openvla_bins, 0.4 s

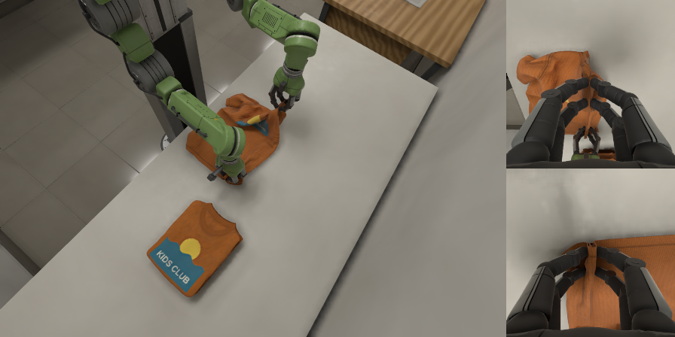R -82 19 853, -7 36 93, -75 -63 19, 7, tips 19 -11 146, 18 13 146, -18 13 147, -18 -17 146. L 101 -226 814, -8 37 93, 80 58 -16, 0, tips 19 6 148, 18 -10 148, -18 -10 148, -18 6 148. Base. Camera 1622, 8 -36 -93

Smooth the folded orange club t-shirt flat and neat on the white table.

128 128 128 128 128 128 0 128 132 128 128 124 128 128 124 128 128 131 128 128 128 128 128 128 128 0 128 128 128 128 128 128 128 128 128 128 128 128 128 128 128
